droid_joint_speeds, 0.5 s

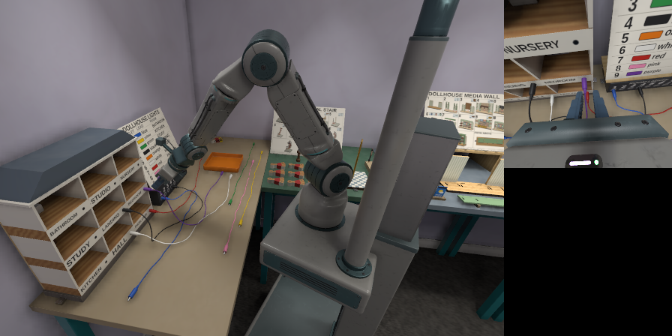R joints -50 29 -32 122 -42 -15 52, 591 219 963, 65 24 -72, 35 -94 0, 19. Torso joints 516. Base. Camera -57 652 1426, 45 -75 -49, -86 -52 2

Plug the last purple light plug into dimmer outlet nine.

[-0.41, 0.19, -0.61, 0.29, 0.75, 0.02, 0.00, 0.83, 0.001, 0.000, 0.000, 0.000]
